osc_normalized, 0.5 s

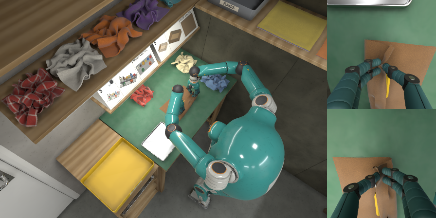R 474 -283 35, -8 0 -100, -100 0 8, 2, tips 0 -10 145, 12 9 146, -12 9 147. L 472 -96 38, -8 0 -100, 100 0 -8, 2, tips 0 10 145, 12 -9 146, -12 -9 147. Base. Camera 65 607 1422, 31 -41 -86, -78 -62 1

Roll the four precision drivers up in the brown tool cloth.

[0.047, 0.000, 0.004, -0.003, -0.214, 0.000, 0.60, 0.000, -0.048, 0.000, 0.000, 0.048, -0.001, 0.000, 0.050, -0.001, 0.042, -0.001, 0.004, -0.001, -0.205, 0.001, 0.60, 0.000, 0.044, -0.003, 0.000, -0.046, -0.003, 0.000, -0.052, -0.002, 0.000, 0.000, 0.000]
